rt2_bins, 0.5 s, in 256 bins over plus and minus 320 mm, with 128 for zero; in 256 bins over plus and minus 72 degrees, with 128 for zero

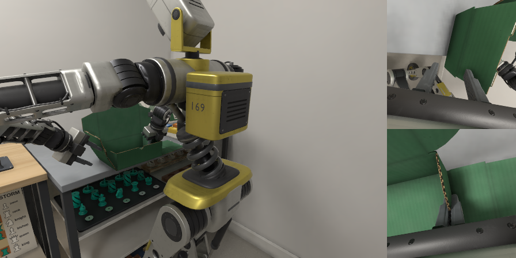R 400 -103 821, 43 0 -90, 0 -100 0, 2. L 336 196 883, 19 -75 -64, 1 -65 76, 50. Base. Camera -428 494 1217, 65 -71 -29, -73 -68 3

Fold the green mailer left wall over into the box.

0 128 128 128 128 128 128 255 139 102 127 130 126 131 138 128 128 128
